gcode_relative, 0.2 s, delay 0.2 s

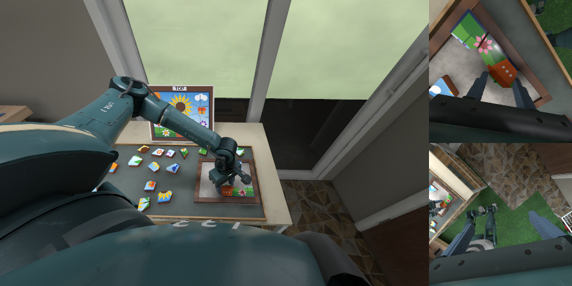R 362 -316 1281, 0 0 -100, 0 -100 0, 110. L 373 166 814, -1 -5 -100, -92 39 -1, 50. Base. Head 32 46. Camera 98 43 1369, 59 37 -72, 53 -85 0

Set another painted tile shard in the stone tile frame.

T2 G91 G1 X0.0 Y0.0 Z0.0 A0.0 B0.0 C0.0 S64.8
